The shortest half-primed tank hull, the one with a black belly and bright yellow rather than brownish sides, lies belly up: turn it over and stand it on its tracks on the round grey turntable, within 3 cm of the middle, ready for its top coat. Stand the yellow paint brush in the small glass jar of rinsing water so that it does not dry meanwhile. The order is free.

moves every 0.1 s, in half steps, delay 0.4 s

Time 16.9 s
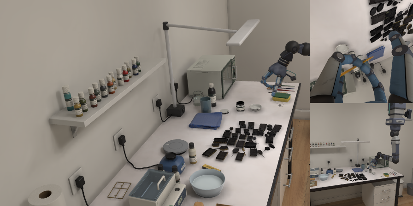C524 R631706726448585500415448500000t500492631i590500645m500506630r410500645e730661725

R478474493460556504500
R478474493459556505500
R478474496459554505500
R479474495459554505500
R479474495460550504500
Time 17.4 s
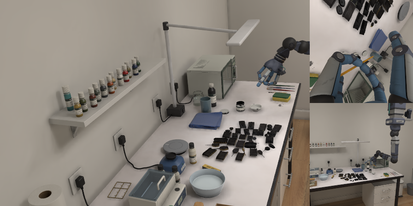C524 R624699725444583500434455560000t500492631i590500645m500506630r410500645e725662725

R482478495466544504500
R486482496473534503500
R492488497480524502500
R494494500489514502500
hold
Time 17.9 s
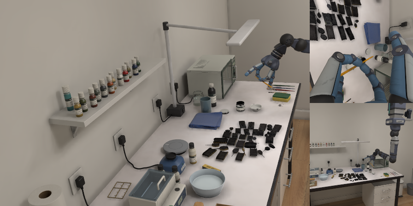C524 R618691723440580499481487597000t500492632i590500645m500506630r410500645e719662725

hold
hold
B502501500
B508505500
B517512500
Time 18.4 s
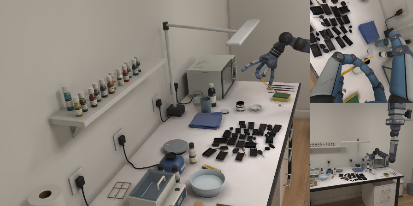C524 R616688722438579498497500600000t500492632i590500645m500506630r410500645e717662725

B527518499
B536523499
B542527499
R500498500 B547531499
B552534499
B555536499
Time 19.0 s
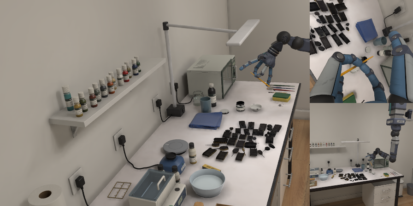C524 R615688730438579498497500600000t500492632i590500645m500506630r410500645e716662733

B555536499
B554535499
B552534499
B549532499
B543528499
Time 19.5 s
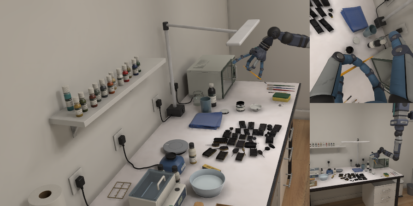C524 R611688762438579499497500600000t500492632i590500645m500506630r410500645e712662764

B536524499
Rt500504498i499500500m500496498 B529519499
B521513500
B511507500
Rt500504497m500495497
